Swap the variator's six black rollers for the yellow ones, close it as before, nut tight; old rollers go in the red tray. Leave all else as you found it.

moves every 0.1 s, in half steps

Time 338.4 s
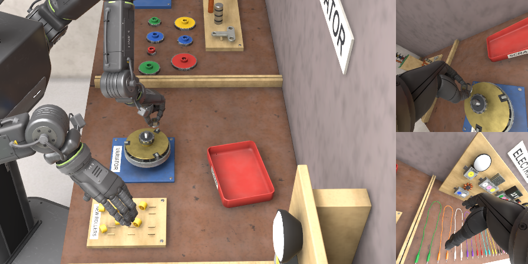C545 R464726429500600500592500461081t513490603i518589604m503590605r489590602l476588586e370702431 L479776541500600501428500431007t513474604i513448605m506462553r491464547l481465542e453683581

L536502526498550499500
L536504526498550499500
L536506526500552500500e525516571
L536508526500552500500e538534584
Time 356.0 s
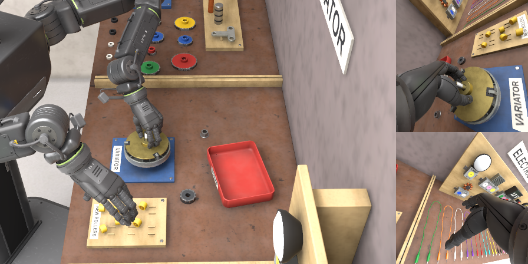C545 R464726429500600500592500461081t513490603i518589604m503590605r489590602l476588586e369702432 L472791537500600500433500574033t512485605i520440605m505439605r492466555l482467550e471726626

Lt500495500i500506500m500505500
Lt500495500i500501500m500506500
Lt500496499i499502499m500502499
Lt501490498i499505499m500504498r500500499l500500499
Lt502484496i499509498m500507497r500500497l501500498
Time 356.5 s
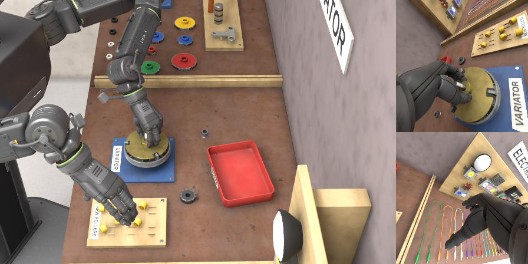C545 R464726429500600500592500461081t513490603i518589604m503590605r489590602l476588586e369702432 L472791537500600500433500574026t512481605i520443605m505442605r492466555l482467549e471726626

Lt502483496i499509498m500508497
Lt502482495i499510497m500509497l501500498
Lr499500498l500500498
Lr499500498l500500498
Lr500500498l500500498
hold
Lr500500498l500499498
hold
L499490502
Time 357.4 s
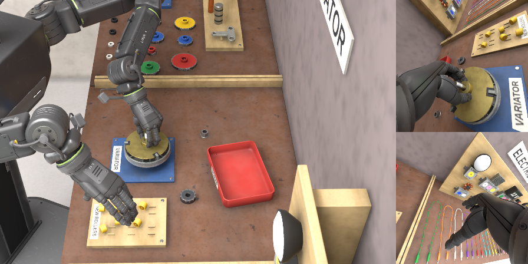C545 R464726429500600500592500461081t513490603i518589604m503590605r489590602l476588586e369702432 L472791537500600500433500574025t512480604i521444605m506442605r492466550l482467544e471726626

L499476502r500499498l500499499e496482500
L499458502e492472502
L497442501e489464508
L497432505e484464512
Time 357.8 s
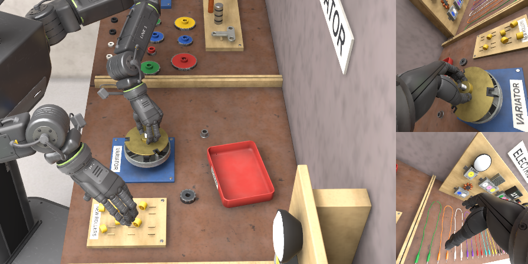C545 R464726429500600500592500461081t513490603i518589604m503590605r489590602l476588586e369702432 L472786537500600500433500574025t513480604i521443605m506443605r492465548l482465543e469722627

L501432510e482468520
L512442529r500499499e474480540
L527458560e460502569
L540478590e445526598
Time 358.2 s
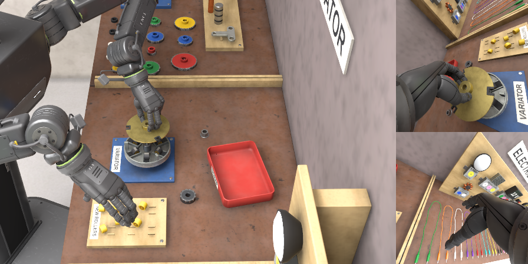C545 R464727428500600500592500461081t513490603i518589604m503590605r489590602l476588586e369702432 L474777541500600500433500574025t513480604i521443605m506442606r492465547l482465543e465719633

L551500612e432546609
L554522618e425556605
L554540618
L551560612
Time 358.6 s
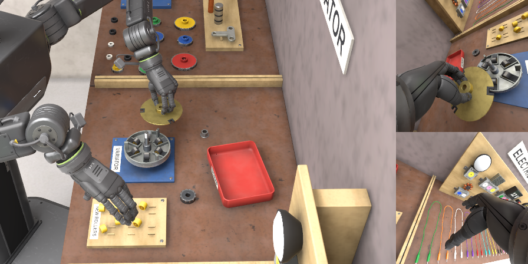C545 R464726429500600500592500461081t513490603i518589604m503590605r489590602l476588586e369702432 L483779559500600499433501574025t513480604i521443605m506442606r492464547l482465543e454727651

L547578603
L538594584
L530606566
L519604544
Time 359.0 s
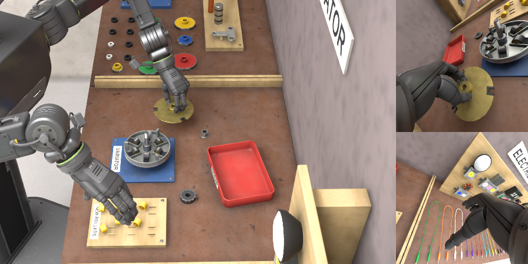C545 R464726429500600500592500461081t513490603i518589604m503590605r489590602l476588586e370702432 L490794574500600499433500574025t513480604i521443605m506442606r492464547l482465543e445736659

L509590525
L501566512
L498540504
L497522501
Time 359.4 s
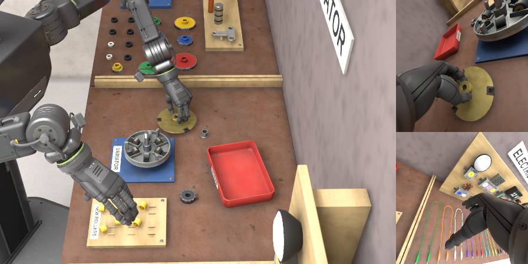C545 R464726429500600500592500461081t513490603i518589604m503590605r489590602l476588586e370702432 L492807577500600500433500574025t513480604i521443605m506442606r492464547l482465543e445739659

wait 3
Lt501488497i498508498m499507497
Lt500496499i499503499m500503499
Lt500501500i500499500m500499500
Li501498500m501498500
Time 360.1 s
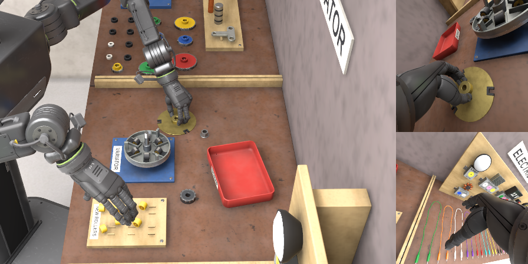C545 R464726429500600500592500461081t513490603i518589604m503590605r489590602l476588586e370702432 L492808577500600500433500574028t513482604i521442605m505441605r492464547l482465543e446739658

Lt500501500i500498500m500498500
L498496499t500502500i500498500m500497500
L498486499t500505500i500494500m500494500r500500501l500500501
L498472499t500506500i500493500m500493500r500502503l500501503
L499464502t500504500i499495500r500501505
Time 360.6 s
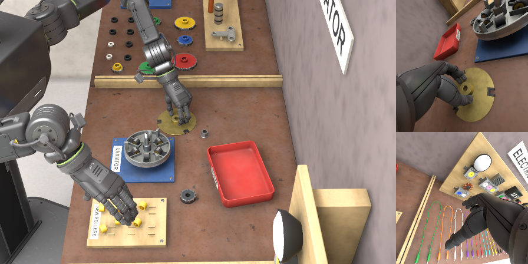C545 R464726429500600500592500461081t513490603i518589604m503590605r489590602l476588586e370702432 L492806577500600500433500574038t513486605i521436605m506435605r492465548l482466544e445739659

L499460502m500498500r500501503l501501504
L497466501r500500502l501501503
L497476501r500500502l500501503
hold
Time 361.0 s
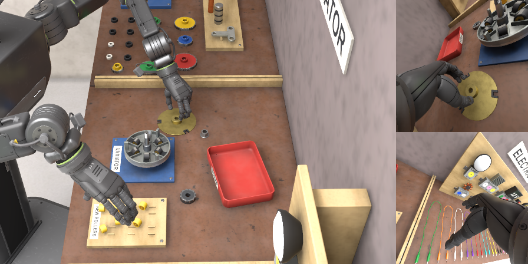C545 R464726429500600500592500461081t513490603i518589604m503590605r489590602l476588586e370702432 L491801577500600500433500574042t513488604i520434605m506433605r492466552l482467548e444738660

Lr500500502
hold
Lr500500502l501500501
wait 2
Li500498500m500501500
Lt499505501i498493501m499509496
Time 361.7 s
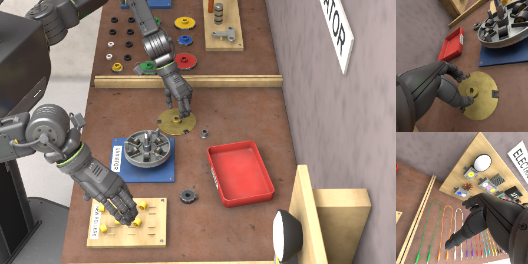C545 R464726429500600500592500461081t513490603i518589604m503590605r489590602l476588586e370702432 L492800577500600500433500574042t513488604i520433605m506433605r492466555l482468550e443738660

Lt500513501i496485501m499522483
Lt500519499i495482499m499527468
Lt500516498i494486497m500519465
Lt500510498i498493498m501507476
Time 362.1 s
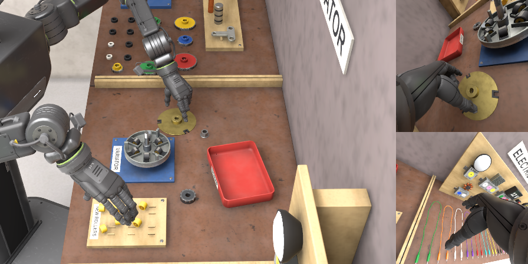C545 R464726429500600500592500461081t513490603i518589604m503590605r489590602l476588586e370702432 L492800577500600500433500574056t513506604i515414605m504462574r492466555l482468550e443738660

Li498497499m501502492
Lm500500496
hold
L496494495500498500500t500495501i499506501m500500498
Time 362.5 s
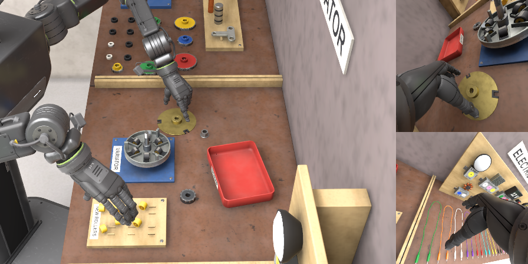C545 R464726429500600500592500461081t513490603i518589604m503590605r489590602l476588586e370702432 L492800577500600500433500574060t512510603i513411604m505463563r492466555l482468550e443738660

L492486489500492500500t500489501i500512501
L485478481500484500500t500488501i500512501
L481472472500478500500t500488500i500509499
L475470466500472500500t500489500i500509500
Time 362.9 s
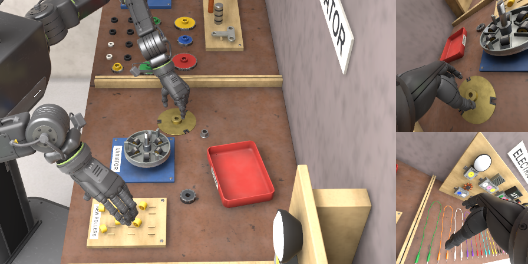C545 R464726429500600500592500461081t513490603i518589604m503590605r489590602l476588586e370702432 L489797574500600500426500568038t513496605i513426605m505463563r492466555l482468550e445737659

L474468461500468500500t500488500i500511500
L471468457500466500500t500488500i500512500
L471470457500464500500t500490500i500511500e548486462
L469470456498464499500t500492500i500506500
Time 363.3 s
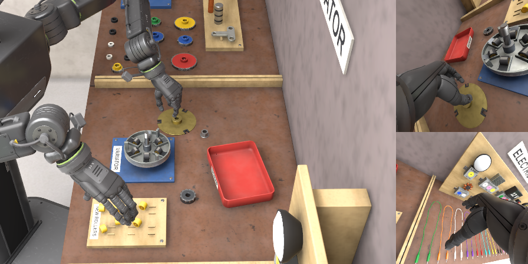C545 R464726429500600500592500461081t513490603i518589604m503590605r489590602l476588586e370701432 L486792568500600500416500555019t513483605i513439606m505463562r492466555l482468550e451735654

L469472456498464499500t500498500i500504500
L470474454498464499500t500497500
L470476454500464500500t500496499i500507499l500500499e560470428
L470476454500464500500t500498500i500501500l500499500e558458418
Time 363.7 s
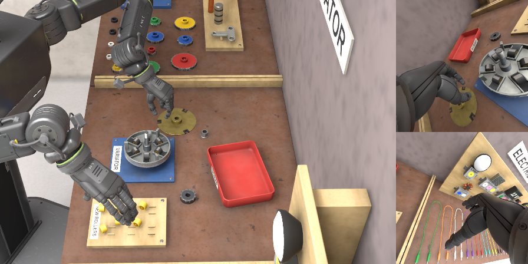C545 R464726429500600500592500461081t513490603i518589604m503590605r489590602l476588586e370701432 L480788559500600499406500534011t513478604i513445605m505463562r492466555l482468550e460732645

L470478454500466500500e552432408
L469478456500466500500e543406396
L471480457500464500500e531390385
L472484460502464501500e519390381
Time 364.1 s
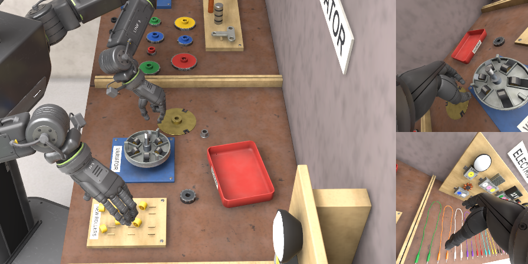C545 R464726429500600500592500461081t513490603i518589604m503590605r489590602l476588586e370701432 L476785552500600499401500515012t513478605i513444606m505463562r492466555l482467550e468719629

L472488460502464501500e508402379
L475500466500470500500e502424392
L483516477501478498500e500450411
L489532487e500468429
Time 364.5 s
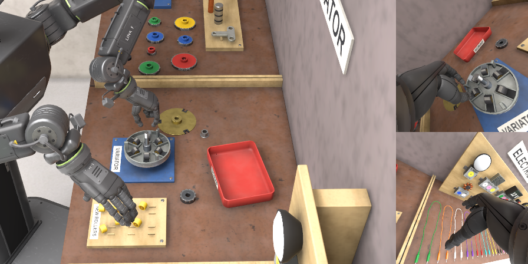C545 R464726429500600500592500461081t513490603i518589604m503590605r489590602l476588586e370702432 L472785547500600500400500500012t513478605i513444606m505463562r492466555l482467550e469705611

L496540495500494500500e499480443
L496542498e501488453
L497538501e502494462
L498532504e504502472
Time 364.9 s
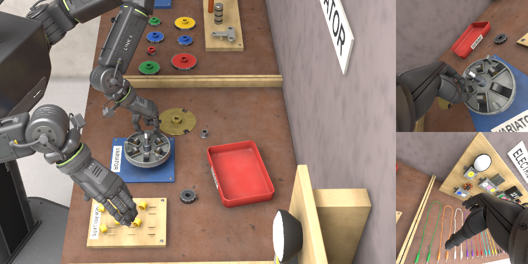C545 R464726429500600500592500461081t513490603i518589604m503590605r489590602l476588586e369702432 L472792546500600500400500497012t513478605i513444606m505463562r492466555l482467550e469702602

L498524504e504506480
L499516502
L499508502
hold
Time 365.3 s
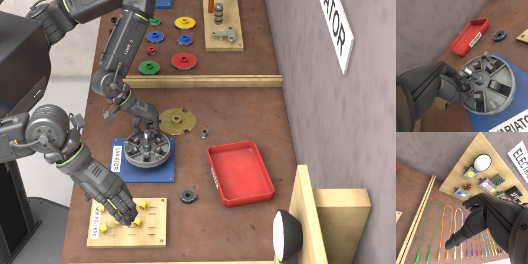C545 R464726429500600500592500461081t513490603i518589604m503590605r489590602l476588586e369701432 L472795546500600500400500497012t513478605i513444606m505463562r492466555l482467550e469703600

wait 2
Lt500495500i500506500
L499500502
Lt500495500i500506500
Lt500495500i501507500
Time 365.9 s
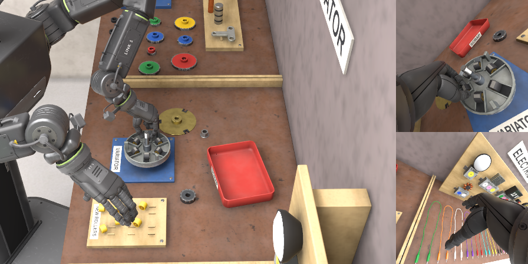C545 R464726429500600500592500461081t513490603i518589604m503590605r489590602l476588586e369701432 L472795546500600500400500497006t513474605i513448606m505463562r492466555l482467550e469703600

Lt500498499i501503499
Lt500494498i501507497m500500499l500500499
Lt501489496i502511495m500500497r500500497l500500498
L497498501t501488496i502513495
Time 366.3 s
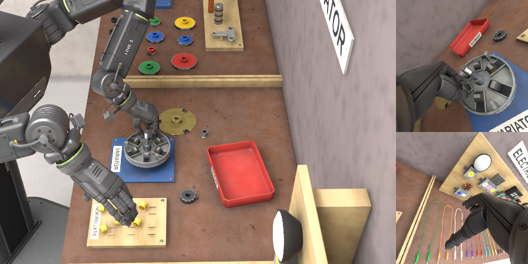C545 R464726429500600500592500461081t513490603i518589604m503590605r489590602l476588586e369701432 L472795546500600500400500497004t513473604i513450605m505463561r492466554l482467549e470703600

L497484501t501488496m500500497l501500498
L499466502m500500497r500500498l501500498
L502442501r500500498
L509428496m500500497r500500498l500500498
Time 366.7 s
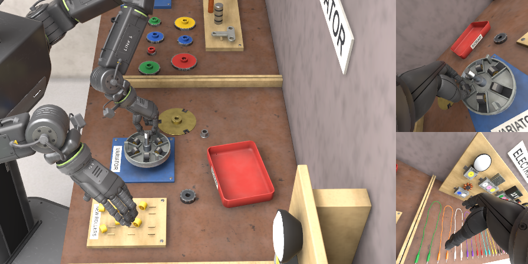C545 R464726429500600500592500461081t513490603i518589604m503590605r489590602l476588586e369701432 L472791546500600500400500497003t513473604i513450605m505463558r492466551l483467547e468701602

L535426482e473462524
L565432465i502512496m500500498r500500498l500500498e481472510
L593448450m500500498r499500498e493488492
L611464442e506506476
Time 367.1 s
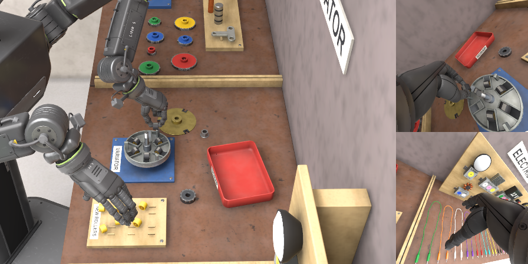C545 R464726429500600500592500461081t513490603i518589604m503590605r489590602l476588586e369701432 L481780541500600500400500497003t513472604i513450605m505463555r492466549l482467545e465696605

L617482438m500500498r500499499l500499498e515520460
L621492436e520528450
L621502436e525538441
L621510436m500499499r500499499l500499499e532556440
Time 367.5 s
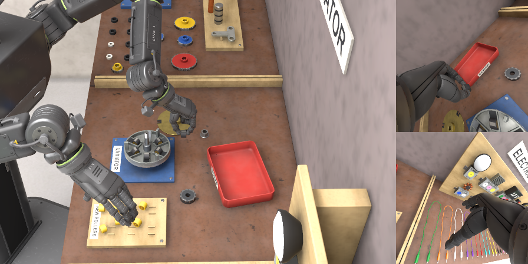C545 R464726429500600500592500461081t513490603i518589604m503590605r489590602l476588586e369702432 L500777530499600500400499497003t513472604i513450605m505463553r492465548l482466543e467699597

L621518436e535572439
L620526438
L619536439
L616544442
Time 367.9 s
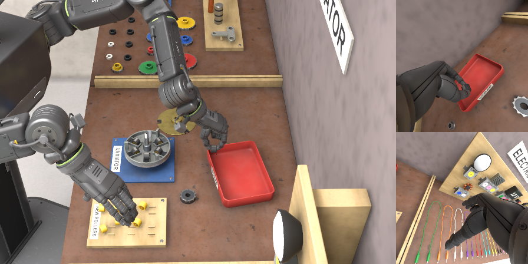C545 R464726429500600500592500461081t513490603i518589604m503590605r489590602l476588586e369702432 L520781520499600500400499497004t513472604i513450605m505462552r492465547l482465542e472711587

L609556441e515608410
L599568447e507624411
L576584461e499620422
L548592478e495606438
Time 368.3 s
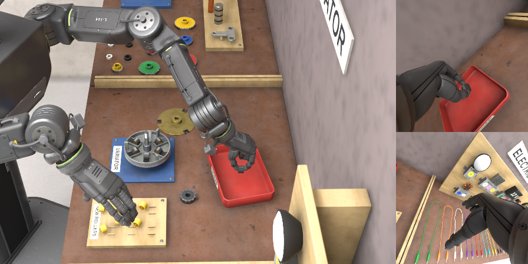C545 R464727429500600500592500461081t513490603i518589604m503590605r489590602l476588586e369702432 L537790510499600500400499497004t513472604i513450605m505462552r492465547l482465542e474728573

L523588492e494582460
L508574498e491558475
L502554501
L499534502
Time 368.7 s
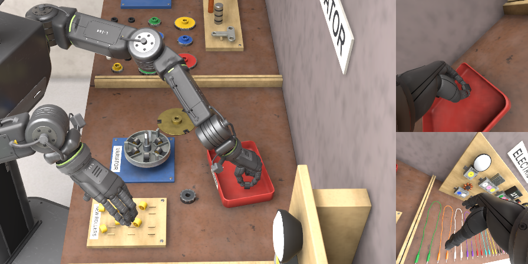C545 R464726429500600500592500461081t513490603i518589604m503590605r489590602l476588586e369701432 L540803509499600500400499497004t513472604i513450605m505462552r492465547l482465542e473738568

L498518504
hold
hold
hold
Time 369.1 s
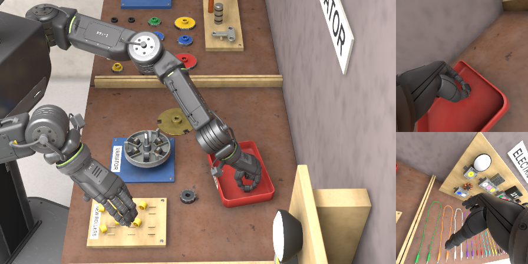C545 R464726429500600500592500461081t513490603i518589604m503590605r489590602l476588586e369701432 L540806509500600500400500497004t513472604i513450605m505462552r492465547l482465542e473740567

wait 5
L498498504t501494498i501506498
Lt500499500i500501500
L498496504t500501500i500499500
Lt500501500i500498500
Lt500502500i500498500
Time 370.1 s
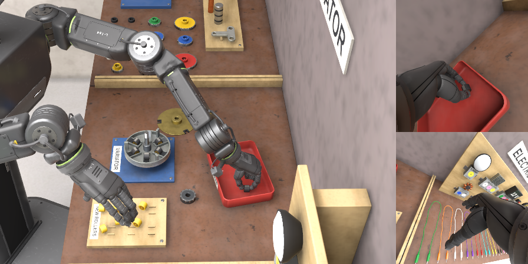C545 R464726429500600500592500461081t513490603i518589604m503590605r489590602l476588586e369701432 L540805509500600500400500497007t513474604i513448606m505462552r492465547l482465542e473740568

L498496504t500503500i500497500
L498480504t500503500i499497500
L495462504i499497500m500501504r500500501l500501501
L493436505m500500505r500501505l500502504
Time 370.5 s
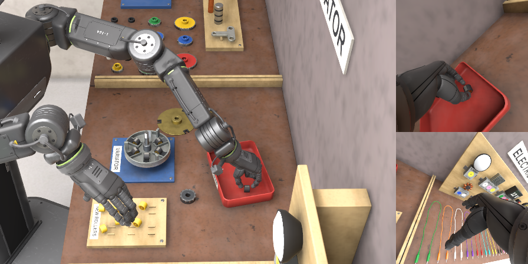C545 R464726429500600500592500461081t513490603i518589604m503590605r489590602l476588586e369701432 L540803509500600500400500497011t512477604i513444606m505462553r492465547l482465543e473738568

L483418507502500501500m500501504r500501504l500501503
L456408515504500500500m500502504l501501505
L423408524509500500500m500501504r500500502e505414550
L394420531513500500500m500501503l500501503e499410556
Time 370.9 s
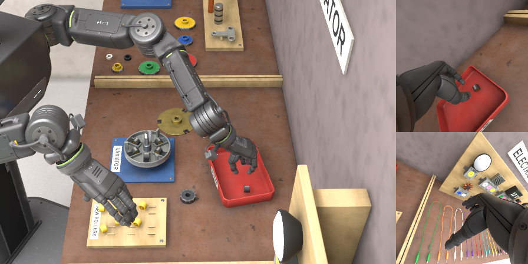C545 R464727429500600500592500461081t513490603i518589604m503590605r489590602l476588586e369702432 L535790510500600502400500497011t512477604i513443606m506464559r492466552l482467548e474728575

L375434537515500501500m500500502e489402546
L365452539517500502500r499500502l500500501e480404532
L361464543517500502500m500499501e466396516
L358476544520500502500r500500502e455396499
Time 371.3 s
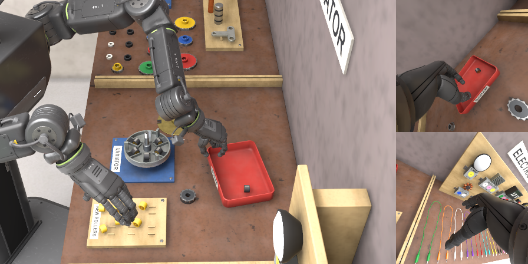C545 R464726429500600500592500461081t513490603i518589604m503590605r489590602l476588586e369701432 L514780516501600510400501498011t512477604i513443606m506464561r491466554l482467550e472711581

L357484546520498502500m500499501e453408490
L357492546521498502500e458430489
L357500546519498503500e458438482
L364512542519500503500e456446467
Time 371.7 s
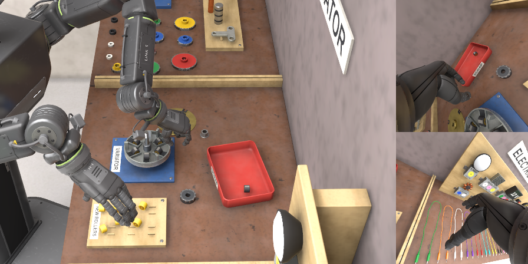C545 R464726429500600500592500461081t513490603i518589604m503590605r489590602l476588586e369702432 L491778523501598520400501497012t512477604i513443606m506463562r492466555l482467550e464698580

L372526540517500502500e454454455
L403544532514498503500e469482449
L437560520e488508450
L468570512e503528456
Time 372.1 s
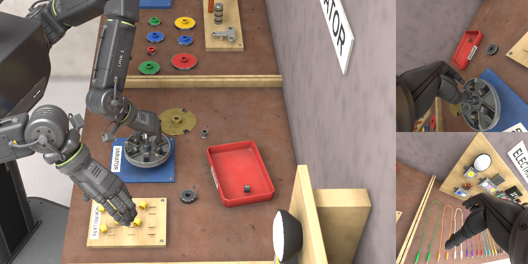C545 R464726429500600500592500461081t513490603i518589604m503590605r489590602l476588586e370702432 L474784528500596527400501497012t512477604i513443606m506463562r492466555l482467550e459693573

L487568507502500501500e511536463
L495554504
L496536503
hold
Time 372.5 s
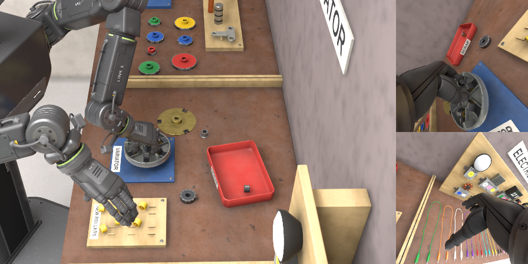C545 R464727429500600500592500461081t513490603i518589604m503590605r489590602l476588586e370702432 L472794529499596528400500497012t512477604i513443606m506463562r492466555l482467550e460698568

hold
hold
hold
L499500502t500498500i500505500
L499502502t500495500i500507500
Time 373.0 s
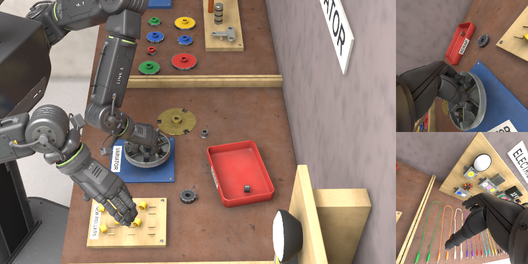C545 R464726429500600500592500461081t513490603i518589604m503590605r489590602l476588586e369702432 L472795529499596528400500497011t513477604i513444606m506463562r492466555l482467550e460698567

Li501507500
Lt500496500i501507499
Lt500499500i500504499
Lt500496499i501507498
Lt501491497i502512496m500500498r500500498l500500498
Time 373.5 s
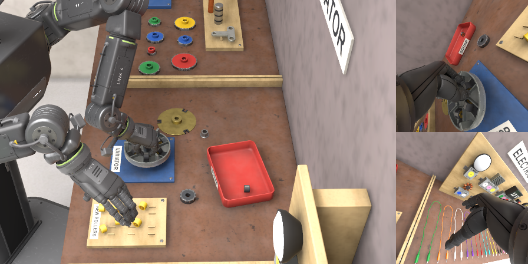C545 R464726429500600500592500461081t513490603i518589604m503590605r489590602l476588586e369702432 L472795529499596528400500497005t513474605i513449606m506463562r492466555l482467550e460698567

L498498504t501488496i502514495m500500497
L498484504r500500498l501500498
L498466504i502514495m500500497r500500498l501499498
L501442503r500500498
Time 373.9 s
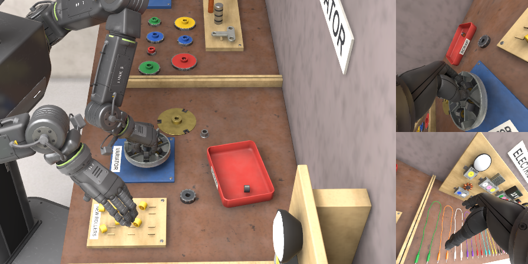C545 R464727429500600500592500461081t513490603i518589604m503590605r489590602l476588586e369702432 L472793529499596528400500497003t513472604i513450606m506463559r492466553l483467547e460697568

L511428501499504502500m500500497r500500498l500500498
L542428498496510500500
L576436494491518500500t501488496m500500497r500500498l500500498e507478563
L607454492487524500500e518496567
